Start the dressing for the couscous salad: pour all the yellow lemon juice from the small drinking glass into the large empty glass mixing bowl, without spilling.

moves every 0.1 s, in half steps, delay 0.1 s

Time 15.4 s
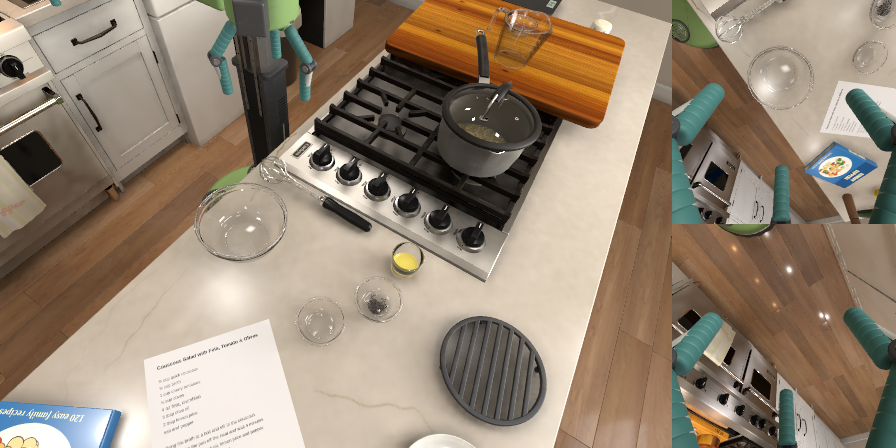C556 R382580406500600500584500446102e335539455 L481581358500600500584500446102e521536415

hold
L511508496498496501500
L528522489496488500500
L547538482491478499500
L564554477488466498500
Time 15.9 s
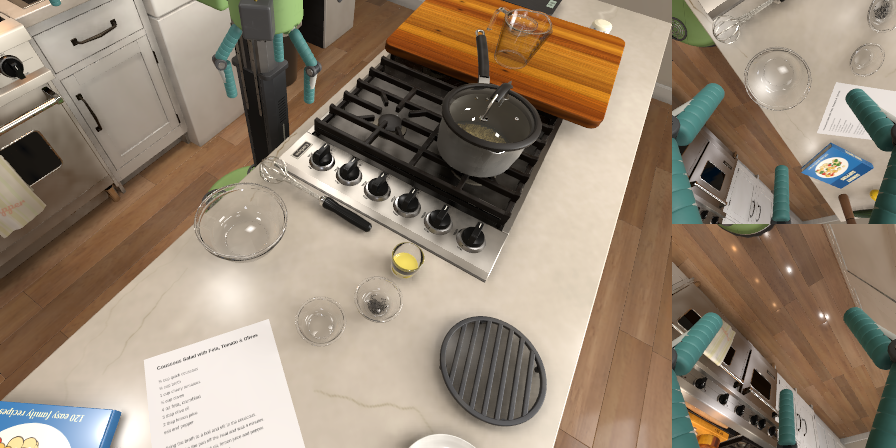C556 R382580406500600500584500446102e335539455 L483582358500600499586499449102e522537415

L573562473485458500500
L579568471484454498500
L579570471483452496500
L579570471483450494500
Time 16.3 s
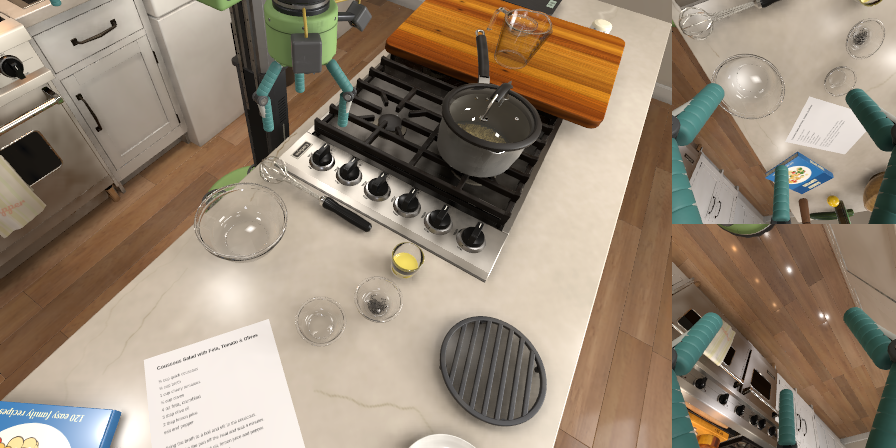C556 R382580406500600500584500446102e335539455 L494591354501600491595496468102e527544418

L579572471482450492500
L579574471484450491500
L580576473484450491500
L578580474486450491500
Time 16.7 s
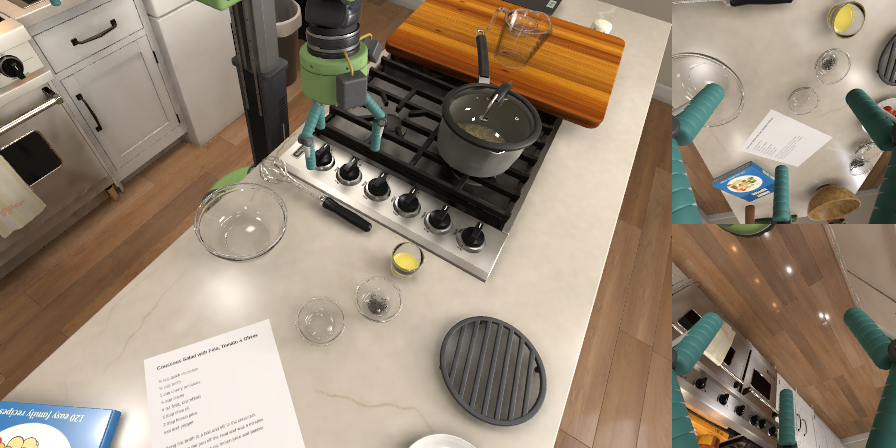C556 R382580406500600500584500446102e335539455 L506602349508598484599491495102e530545422

L578580474485450489500
L574582475485452489500
L572584476486452486500
L568586477486452486500
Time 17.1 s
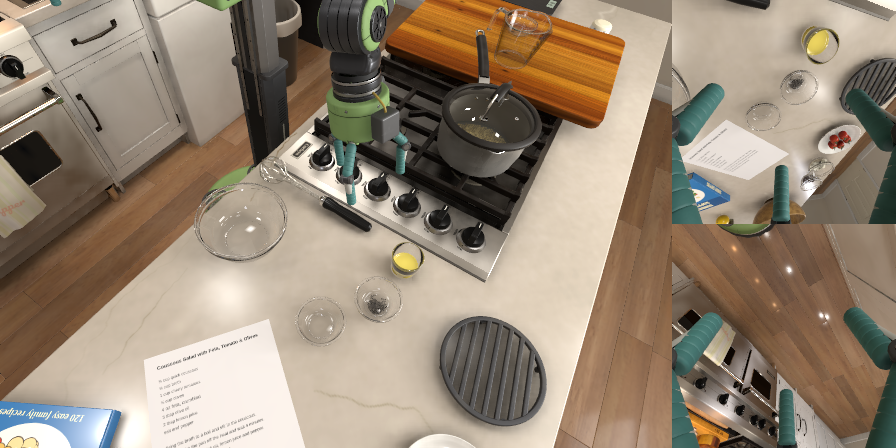C556 R382580406500600500584500446102e335539455 L517615345518596480597486522102e530546422

L567590478488450485500
L565592479488450485500
L559596481490450485500
L555596483492450484500
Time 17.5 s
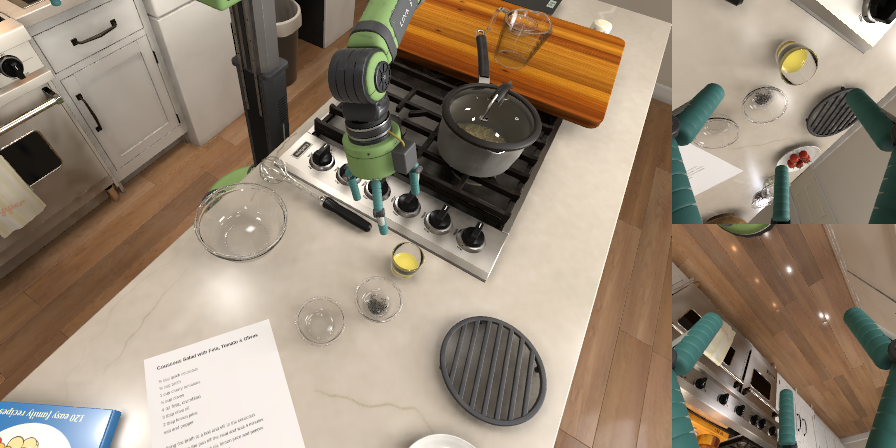C556 R382580406500600500584500446102e335539455 L528628342530593480586482547102e529552417

L550592485492456486500
L543586489495464487500
L531566492496476491500
L518542497498486494500
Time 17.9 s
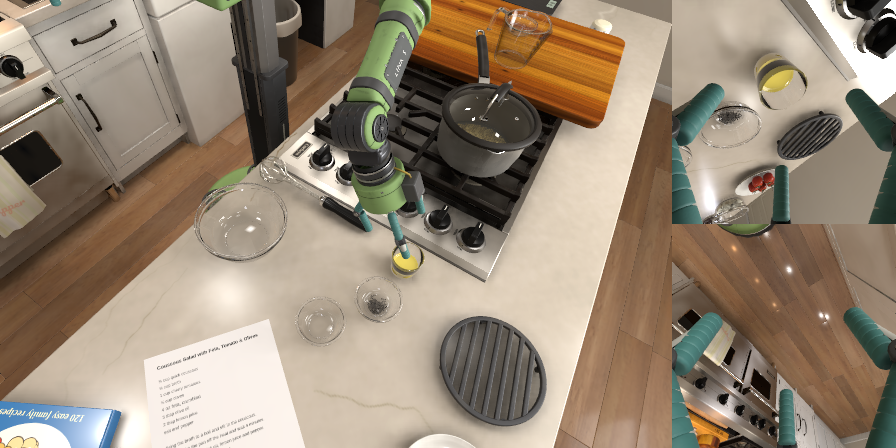C556 R382580406500600500584500446102e335539455 L536644339541590486571478567102e527565410

L508518499
hold
hold
hold
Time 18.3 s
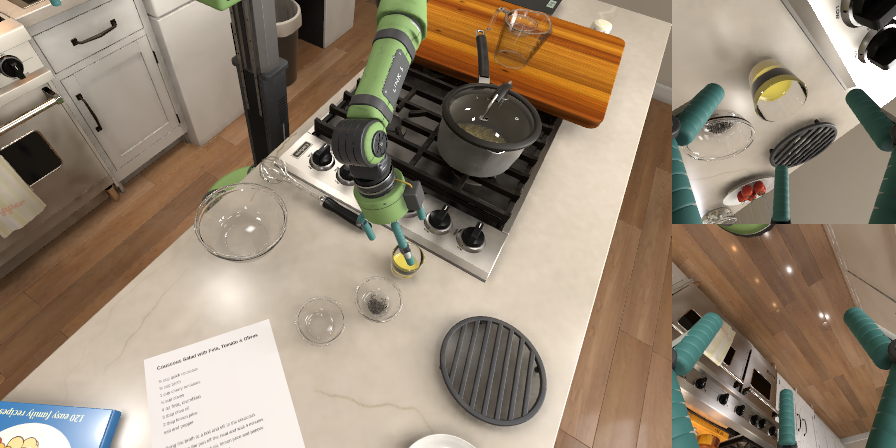C556 R382580406500600500584500446102e335539455 L537646339543589486569477569102e527568410

L501504497500500500486
L507522491
L513544484
L519562484
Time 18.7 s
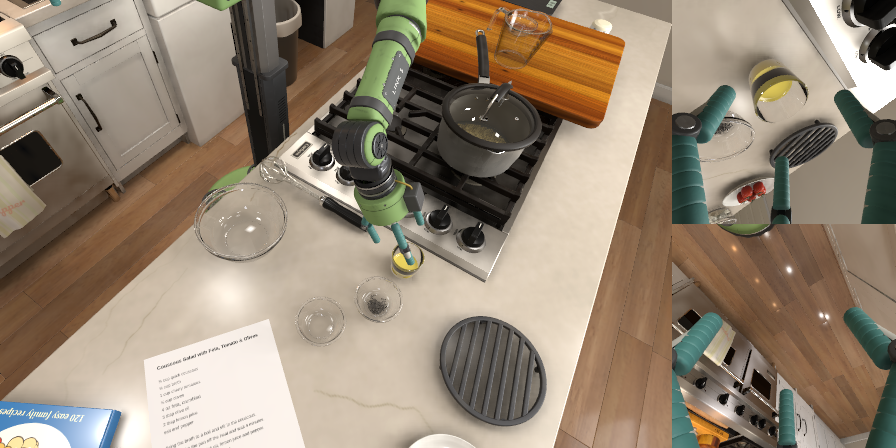C556 R382580406500600500584500446102e335539455 L537647339543589486569477569088e527568409

L521568487
L520560490
L515544494
L507526497
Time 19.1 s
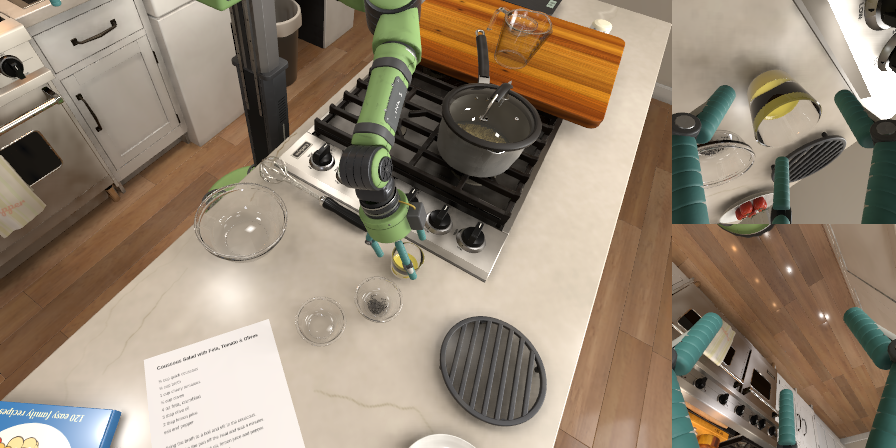C556 R382580406500600500584500446102e335539455 L540657336543589487569477569088e525576407

hold
hold
L502500499499500498460
L502500499500500500460
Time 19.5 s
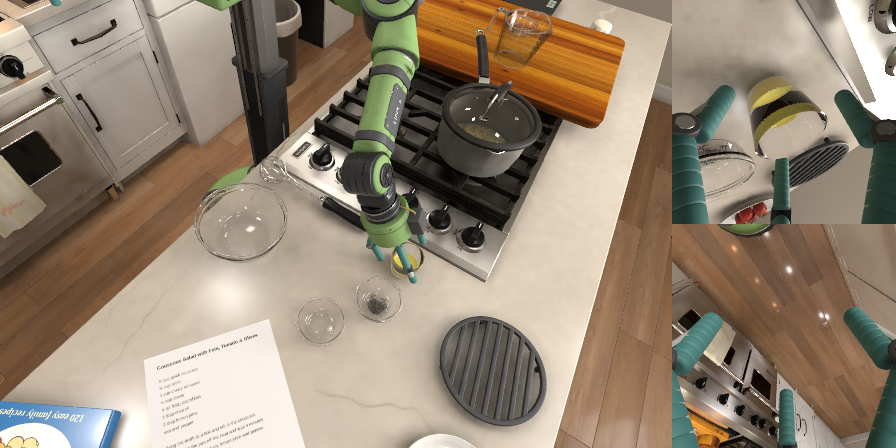C556 R382580406500600500584500446102e335539455 L541659336543589486569477569084e524578407

L500500500500500500460
L500500500500500500477
hold
hold
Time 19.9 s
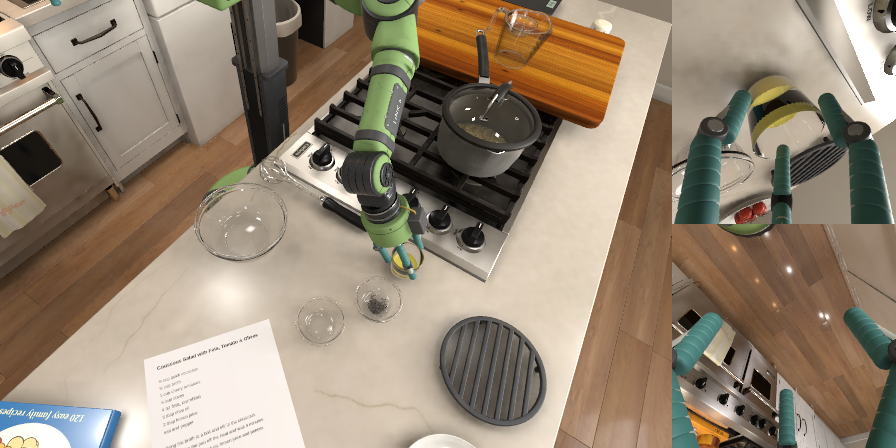C556 R382580406500600500584500446102e335539455 L541659336543589486569477569063e524578407

hold
L498488501
L496472500
L489448500
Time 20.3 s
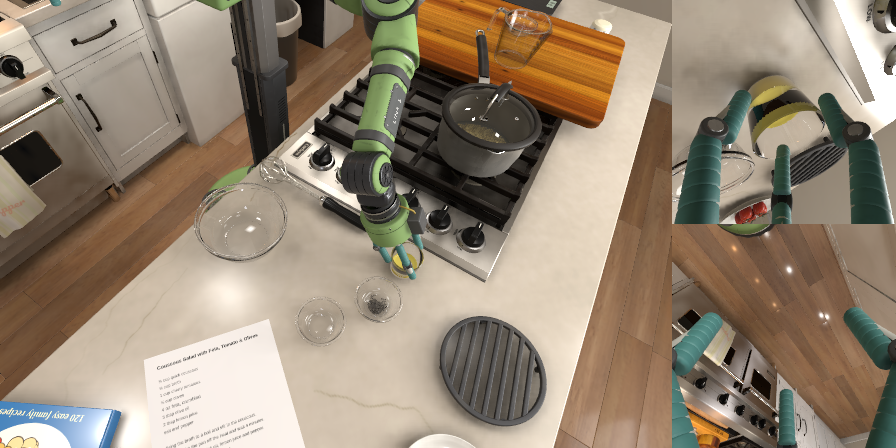C556 R382580406500600500584500446102e335539455 L541659336543589487569477569063e524578407

L477426502500498500500
L454410508500492500500
L430402513500488500500
L403408516500484500500
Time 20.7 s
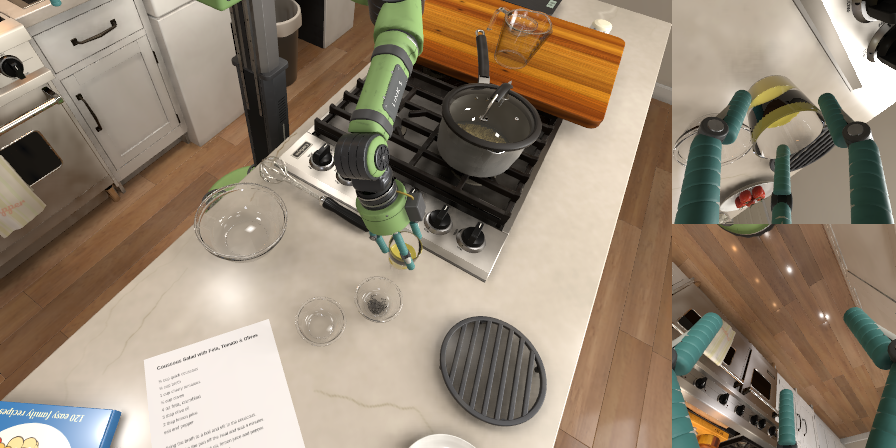C556 R382580406500600500584500446102e335539455 L537648337544589487567477570063e526573408

L384420517500484500500
L369438521501484504500
L361452523502486510500
L354466523504486520500
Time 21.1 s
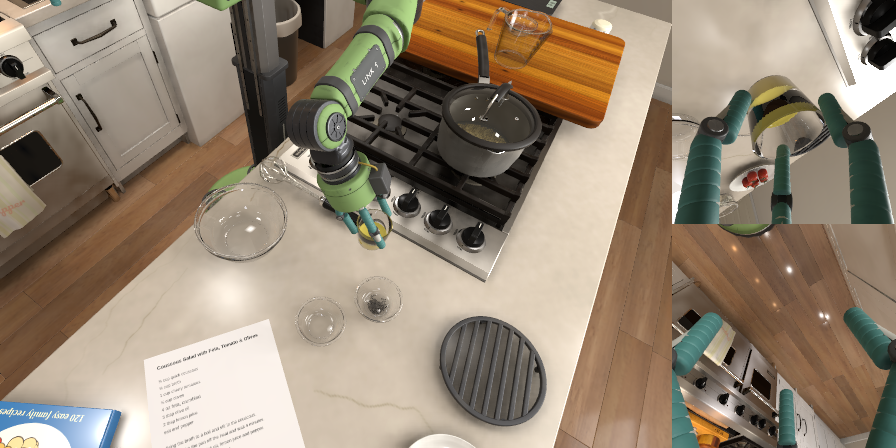C556 R382580406500600500584500446102e335539455 L520636340544590491562478575063e525572407

L352474524505486530500
L349482525508486536500
L349488525506488538500
L347494526506488538500
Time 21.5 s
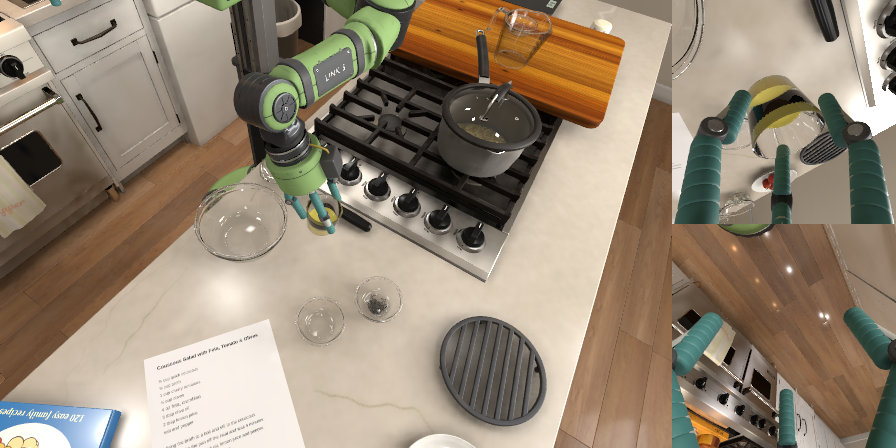C556 R382580406500600500584500446102e335539455 L497632343531595496559485580063e521579403

L346500524505490539500
L346504524504490537500
L350506522503490535500
L362510522503492529500
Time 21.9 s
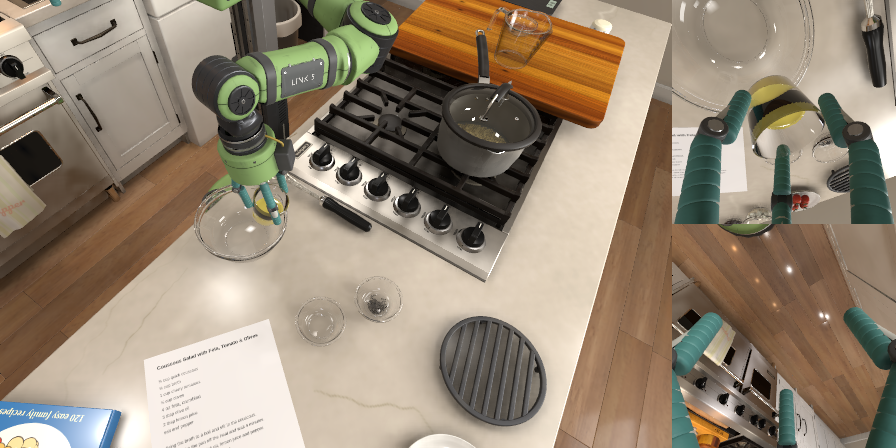C556 R382580406500600500584500446102e335539455 L471632347509600499556495583063e513588398

L379510520501494523500e455536479
L401510517500498517500e464518480
L426508514e472508483
L454504509
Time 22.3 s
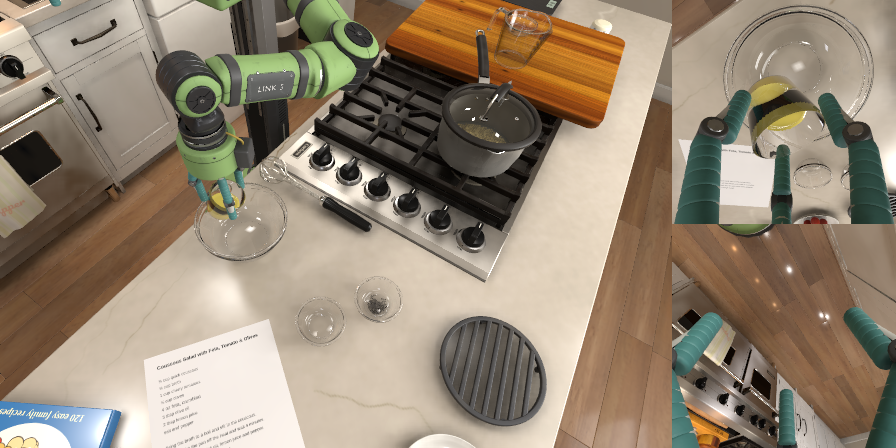C556 R382580406500600500584500446102e335539455 L455634350499600500554500584063e507593394

L476502505501500502500
hold
hold
hold
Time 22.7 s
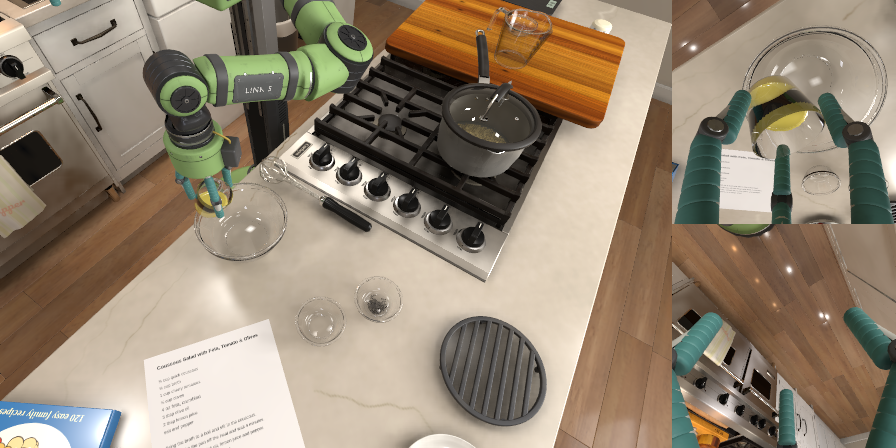C556 R382580406500600500584500446102e335539455 L452634350498600500554501584063e505593394

L500504500500500511500
L500512500501500523500
L503522501502500538500
L505530502503500546500
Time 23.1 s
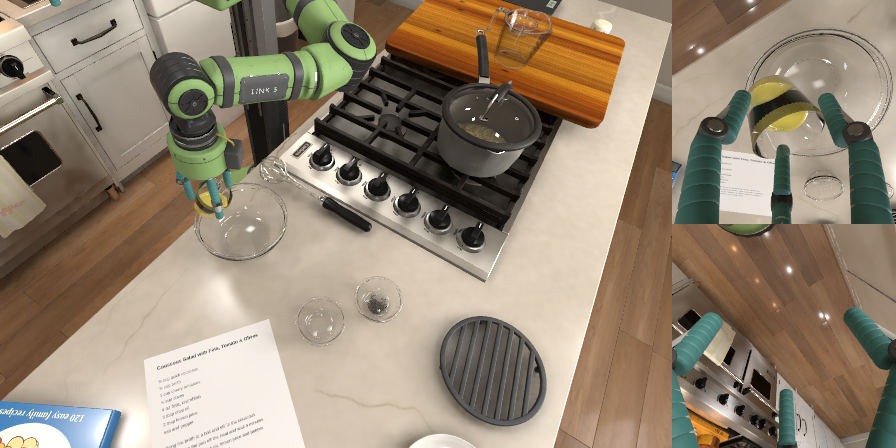C556 R382580406500600500584500446102e335539455 L451636350489599501554505584063e509592396

L506530500502500549500
L506526500501498547500
L506518498502498542500
L506510498502498538500
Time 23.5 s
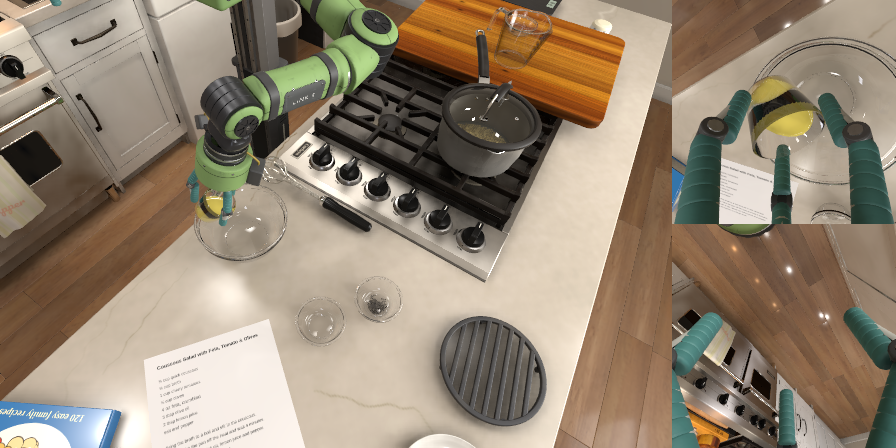C556 R382580406500600500584500446102e335539455 L452640350468595502551516584063e516590401

L506506498501500536500
L506504500501500536500
L506504500501500536500
L506504500501500536500
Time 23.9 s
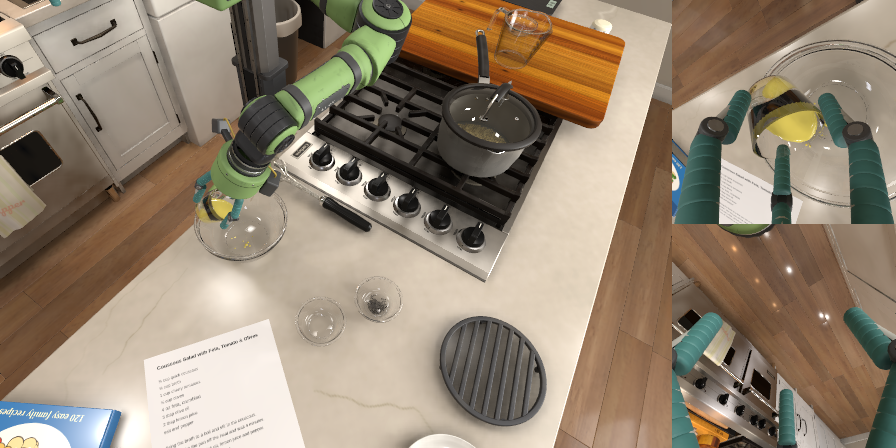C556 R382580406500600500584500446102e335539455 L453641350450587503547525584063e521586405

L508502499501498536500
L508500499501498536500
L508498499501498534500
L507496497501500534500
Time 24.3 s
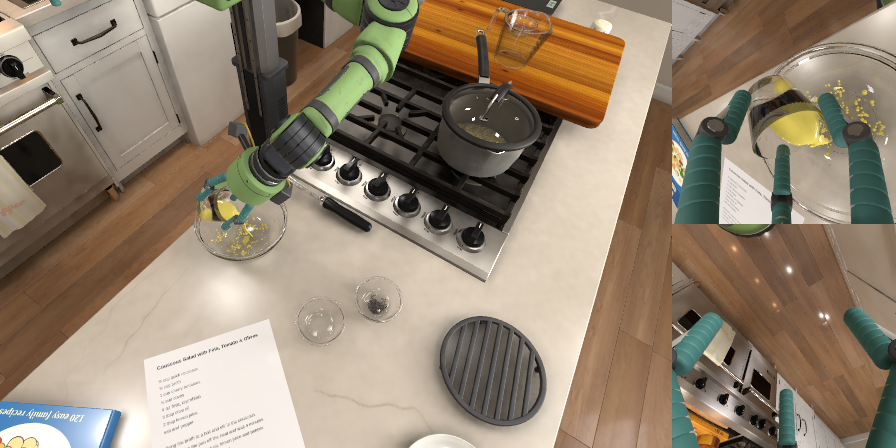C556 R382580406500600500584500446102e335539455 L454642350434575503541533585063e524584408

L508494499501500534500
L508494499501500536500
L511494500503500535500
L511494500502500538500
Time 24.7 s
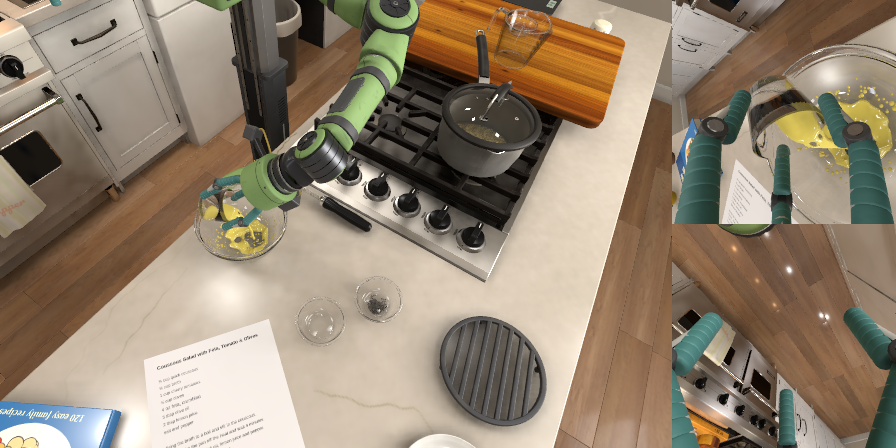C556 R382580406500600500584500446102e335539455 L455641350422562503535539585063e525587411

L511494500503500540500
L511494500502500542500
L511492500503500546500
L513488499502500549500
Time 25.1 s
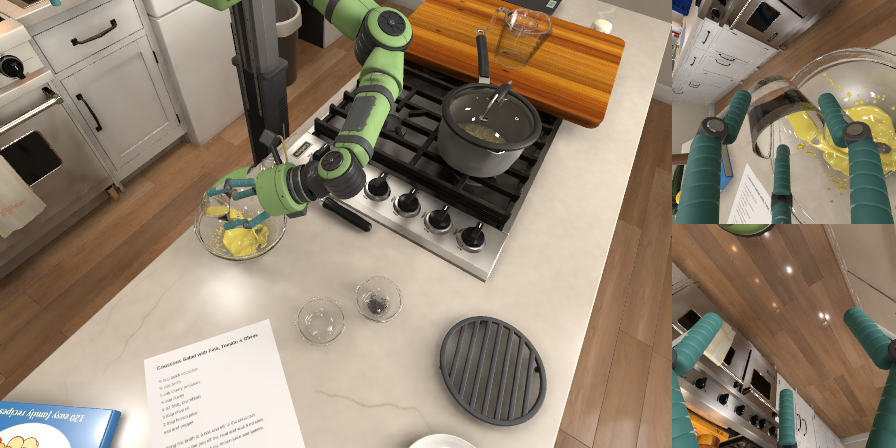C556 R382580406500600500584500446102e335539455 L457640350411545504526545586063e524596413

L513482499501500547500
L511478500502500542500e465560505
L509478501503500535500e467550504
L506480500502500527500e471542503
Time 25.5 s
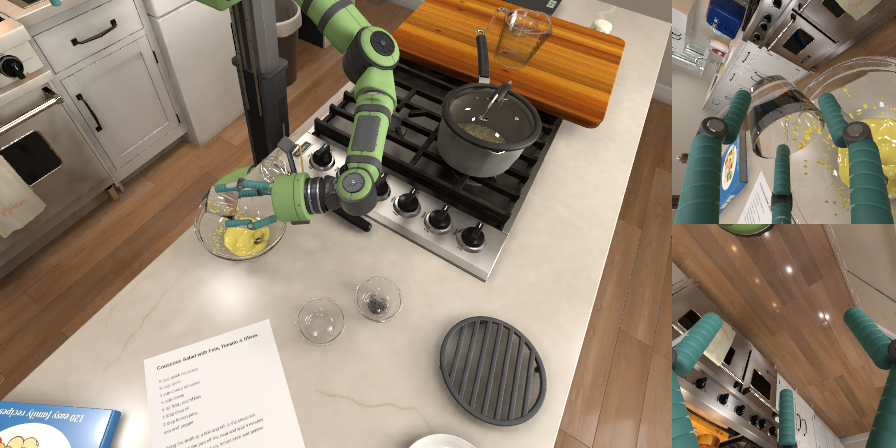C556 R382580406500600500584500446102e335539455 L459637350403522504515549586063e520605415

L504488500
hold
L502496499500500504500
L500498500
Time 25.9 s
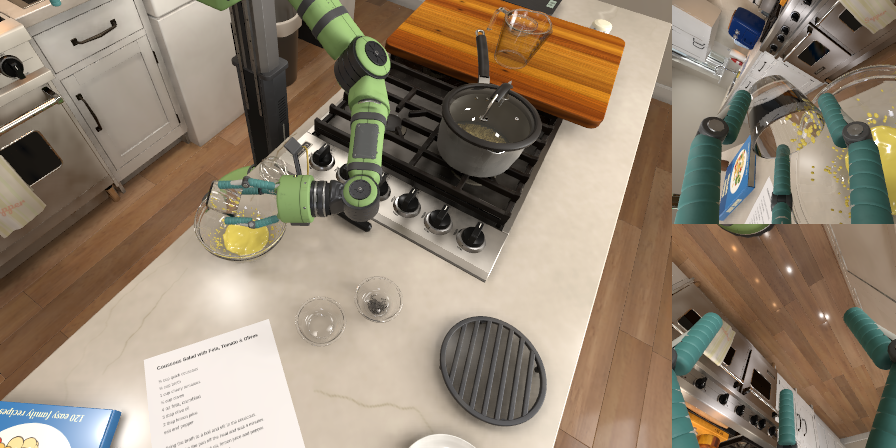C556 R382580406500600500584500446102e335539455 L460635350401513504510549586063e516611415

hold
hold
hold
hold
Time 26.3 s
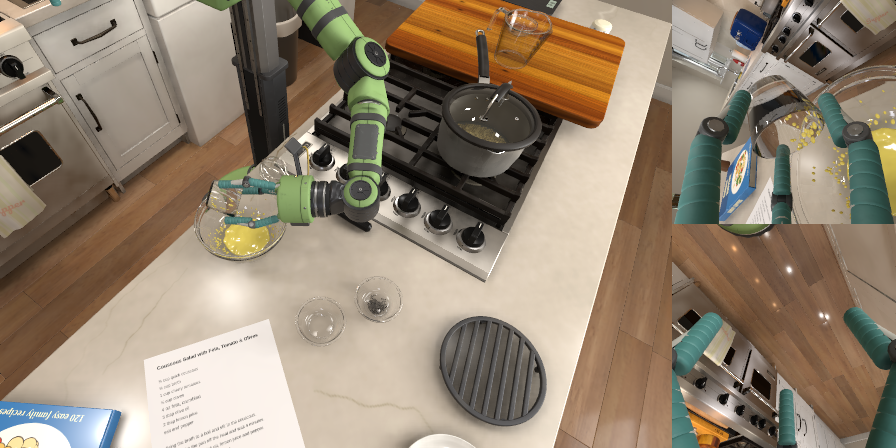C556 R382580406500600500584500446102e335539455 L460635350401512504510550586063e516611415

hold
hold
hold
hold
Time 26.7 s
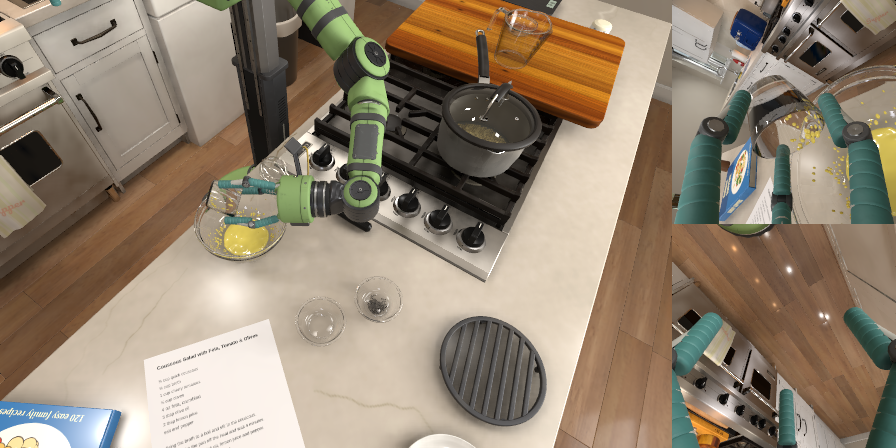C556 R382580406500600500584500446102e335539455 L460635350401512504510550586063e516611415

hold
hold
hold
hold
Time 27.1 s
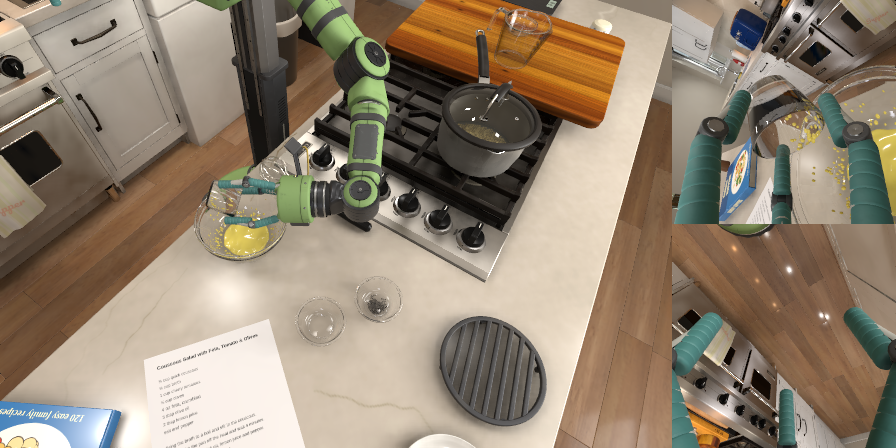C556 R382580406500600500584500446102e335539455 L460635350401512504510550586063e516611415

hold
hold
hold
hold
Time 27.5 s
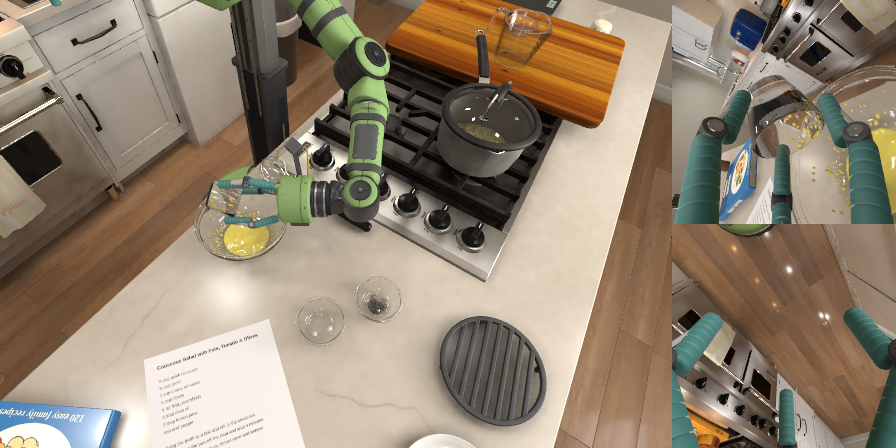C556 R382580406500600500584500446102e335539455 L460635350401512504510550586063e516611415

hold
L496498501500500489500
L494498500499500477500
L490496502499500464500
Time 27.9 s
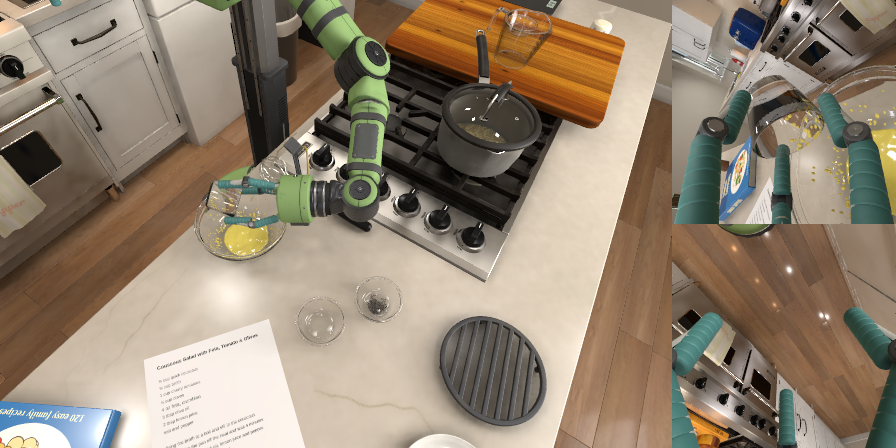C556 R382580406500600500584500446102e335539455 L459635350401514504511550586063e516611415

L487494501498500456500
L486490501497500449500
L486488501497500448500
L486488501497502448500
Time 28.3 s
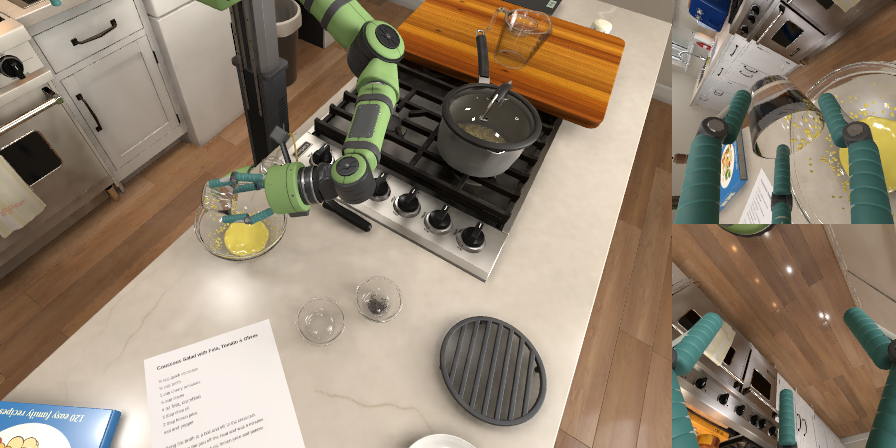C556 R382580406500600500584500446102e335539455 L458634350407536504522546586063e522603416

L486488501497502448500
L487486501497504448500
L492486501497504448500
L503488501497506448500
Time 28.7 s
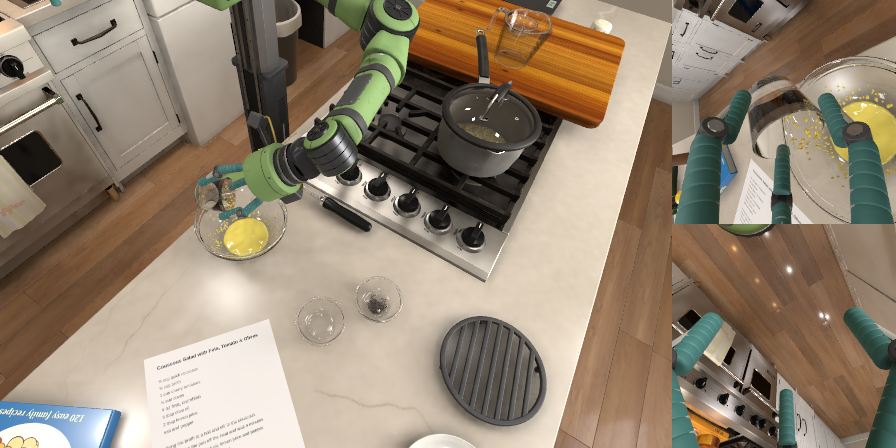C556 R382580406500600500584500446102e335539455 L455632350421561504535540585063e526590413

L519488499495508448500
L543490494495510448500
L565494490495510448500
L591498486495510448500
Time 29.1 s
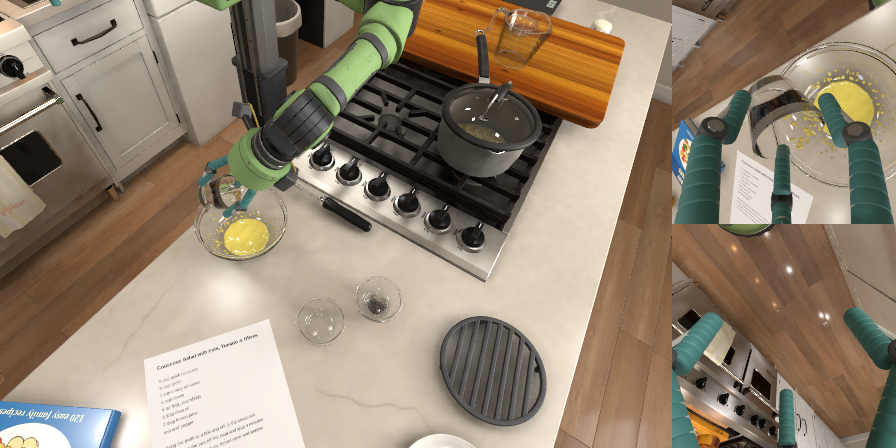C556 R382580406500600500584500446102e335539455 L458631350440580506549530582063e525577408

L611502482495508448500
L628502480492508447500
L638502478492510447500
L644502478490510448500
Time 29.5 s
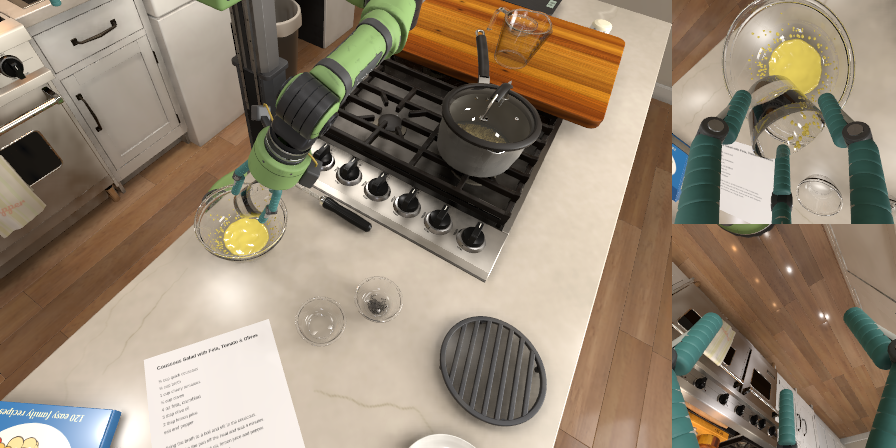C556 R382580406500600500584500446102e335539455 L475631347464593505559518579063e525574407

L648504478490510448500
L652504477490510448500
L654508476490510448500
L654514476490510448500
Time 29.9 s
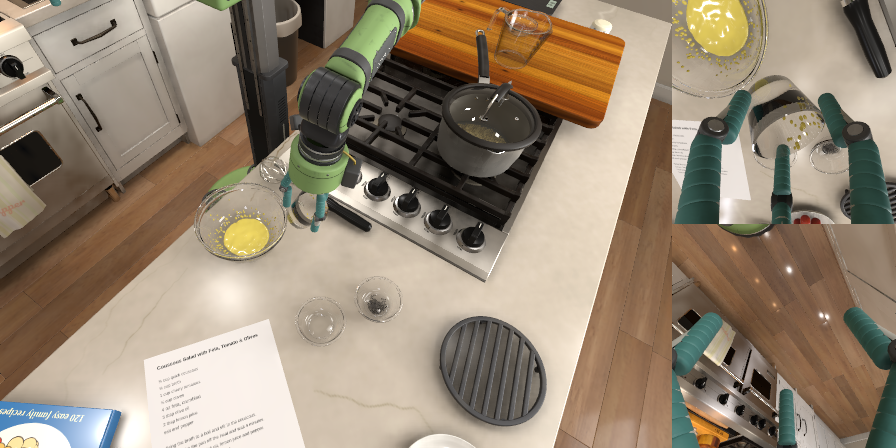C556 R382580406500600500584500446102e335539455 L497632344491600502566505575063e525565408

L653522474488510449500
L649534474487510449500
L642548474487510449500
L631562477487510449500
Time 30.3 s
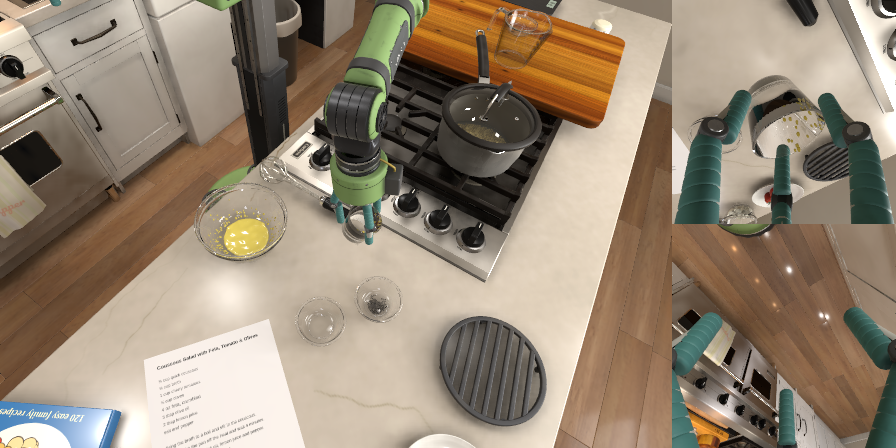C556 R382580406500600500584500446102e335539455 L523636339521598495569489571063e525561408

L614576479485510452500
L590586482487508462500
L564590488490506476500
L538584494495504487500
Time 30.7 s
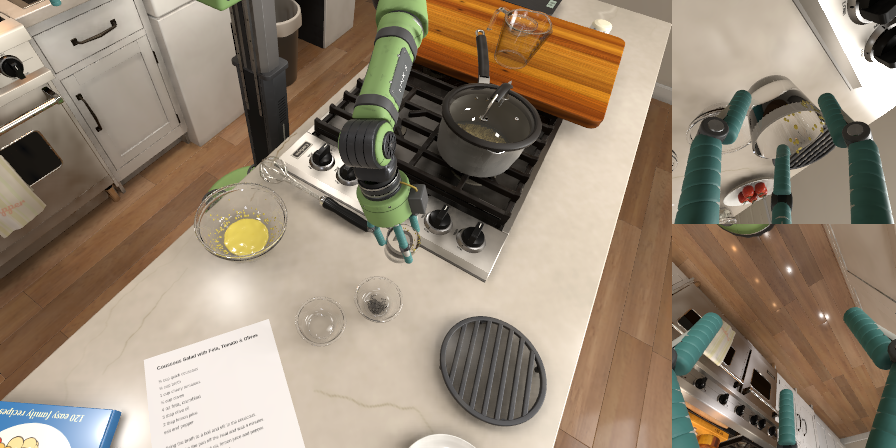C556 R382580406500600500584500446102e335539455 L538646337540591488569479569063e525566408

L518574497
L506556498
L499538498
L498522501
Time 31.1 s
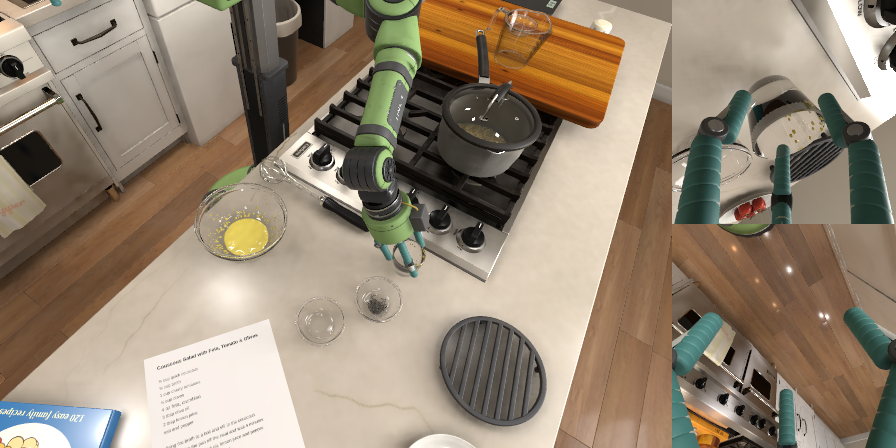C556 R382580406500600500584500446102e335539455 L541657336543589486569477569063e525579408

hold
hold
hold
hold
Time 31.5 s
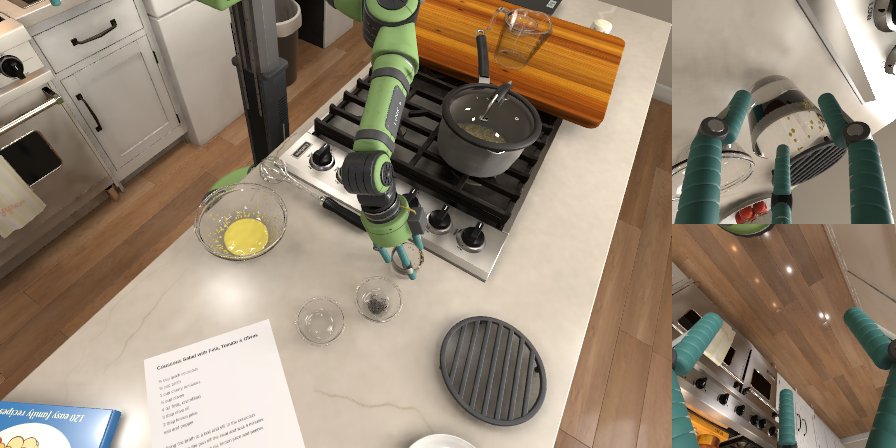C556 R382580406500600500584500446102e335539455 L541659336543589486569478569063e525582409

L500502500500500500524
hold
hold
hold
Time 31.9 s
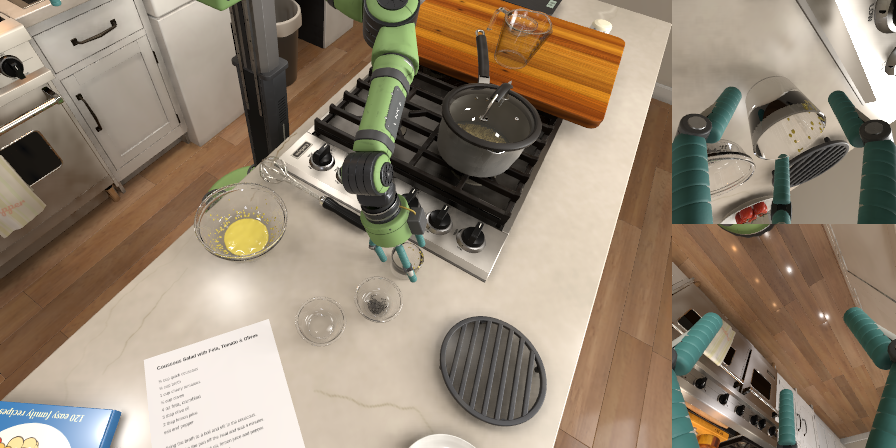C556 R382580406500600500584500446102e335539455 L541659336543589486569478569087e525582409

L498496501
L490476502
L483448505
L471412507
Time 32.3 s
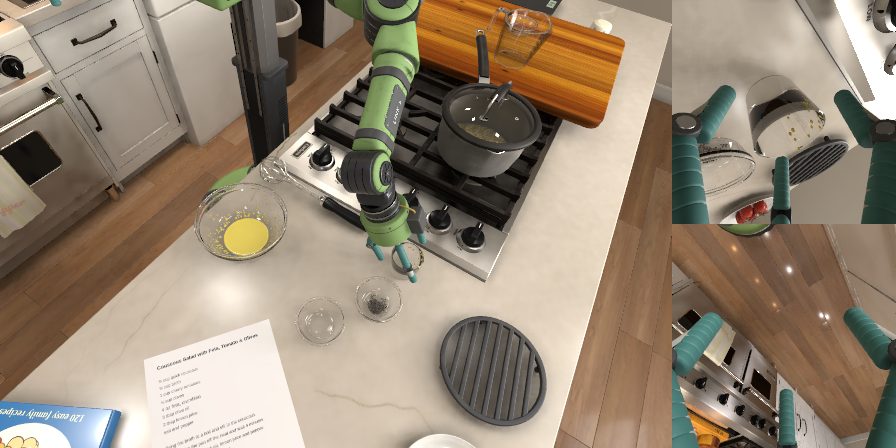C556 R382580406500600500584500446102e335539455 L540657336543589486569478569087e525579408

L463384510500500500515
L462364513
L465358514
L475368512
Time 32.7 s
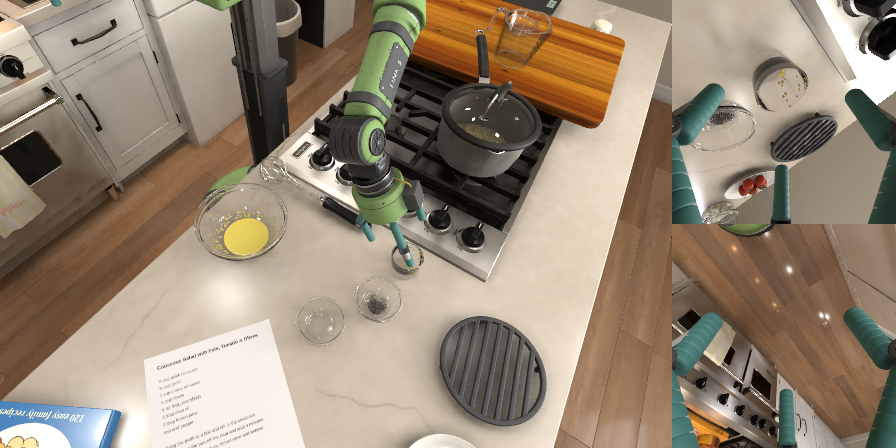C556 R382580406500600500584500446102e335539455 L535641337543589485569478569102e525563407

L483392511503498501500
L492428507
hold
hold
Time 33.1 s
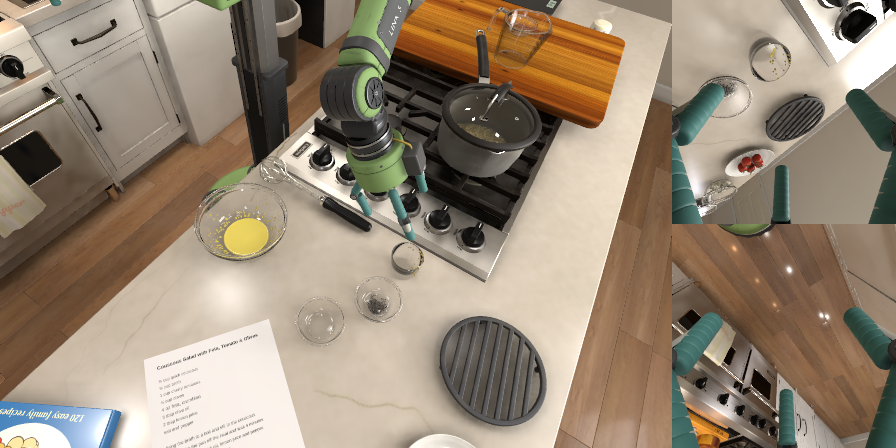C556 R382580406500600500584500446102e335539455 L532625339543589486569478569102e523548410

hold
L499498498
hold
hold
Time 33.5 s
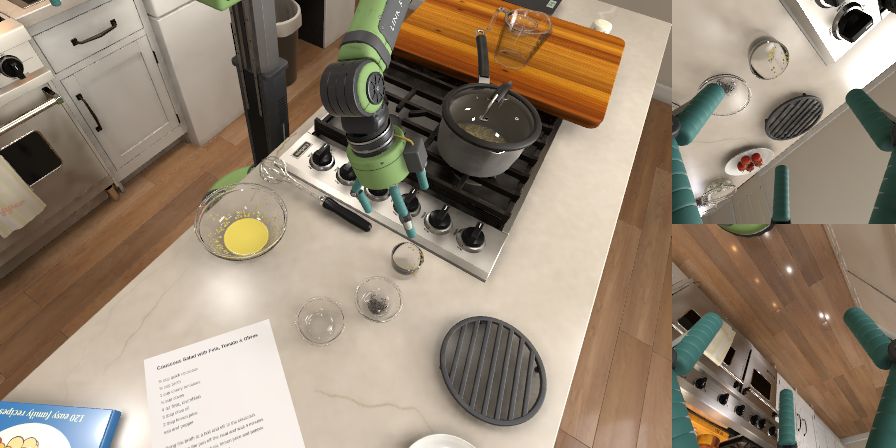C556 R382580406500600500584500446102e335539455 L532624339543589486569477569102e523547410

hold
hold
hold
hold
